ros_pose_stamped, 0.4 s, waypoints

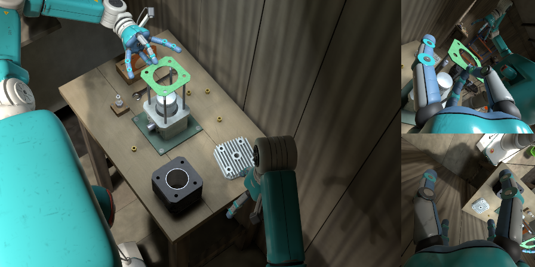R 453 -160 318, 0 0 -100, -1 100 0, 126, tips 0 -73 123, 72 0 123, 0 72 123, -72 0 123. L 421 328 252, 17 -99 0, 0 0 100, 0, tips 0 4 121, 75 0 122, 0 -5 122, -75 0 122. Base. Camera 94 -497 1399, 26 43 -86, 89 -45 4
right_pose: {position: {x: 0.4533, y: -0.1599, z: 0.3182}, orientation: {x: 0.003, y: -1.000, z: 0.000, w: 0.001}}
right_gripper: {position: 0.1261}
right_thumb: {thumb_x: 0.0000, thumb_y: -0.0726, thumb_z: 0.1232}
right_index: {index_x: 0.0724, index_y: 0.0000, index_z: 0.1233}
right_middle: {middle_x: 0.0000, middle_y: 0.0724, middle_z: 0.1233}
right_ring: {ring_x: -0.0724, ring_y: 0.0000, ring_z: 0.1233}
left_pose: {position: {x: 0.4209, y: 0.3279, z: 0.2525}, orientation: {x: 0.706, y: 0.060, z: 0.060, w: 0.703}}
left_gripper: {position: 0.0000}
left_thumb: {thumb_x: 0.0000, thumb_y: 0.0037, thumb_z: 0.1213}
left_index: {index_x: 0.0750, index_y: 0.0000, index_z: 0.1223}
left_middle: {middle_x: 0.0000, middle_y: -0.0047, middle_z: 0.1221}
left_ring: {ring_x: -0.0749, ring_y: 0.0000, ring_z: 0.1223}
base: {forward: 0.0000, left: 0.0000, turn_left: 0.000}

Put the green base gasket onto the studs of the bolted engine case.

right_pose: {position: {x: 0.4534, y: -0.1599, z: 0.3181}, orientation: {x: 0.003, y: -1.000, z: 0.000, w: 0.002}}
right_middle: {middle_x: 0.0000, middle_y: 0.0723, middle_z: 0.1233}
left_pose: {position: {x: 0.4229, y: 0.3290, z: 0.2431}, orientation: {x: 0.713, y: 0.051, z: 0.046, w: 0.698}}
left_gripper: {position: 0.0001}
left_thumb: {thumb_x: 0.0000, thumb_y: -0.0219, thumb_z: 0.0986}
left_index: {index_x: 0.0749, index_y: 0.0000, index_z: 0.1223}
left_middle: {middle_x: 0.0000, middle_y: 0.0323, middle_z: 0.0817}
